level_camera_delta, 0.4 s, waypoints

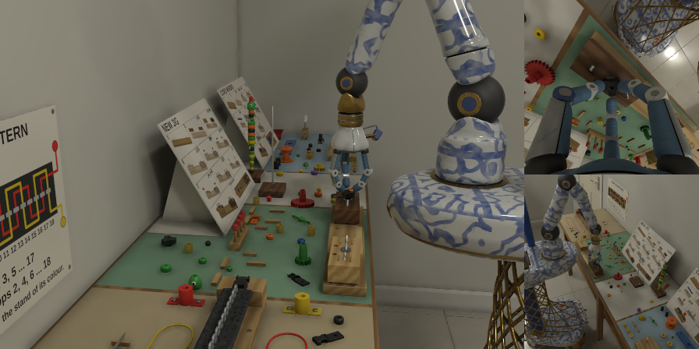R 208 405 1324, 0 100 0, 6 0 -100, 24, tips 0 -20 146, 17 10 147, -17 10 146. Base. Camera 503, 0 27 96, 100 1 0

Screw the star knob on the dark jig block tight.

R500500500499402500501t500501500i500500500m499499500
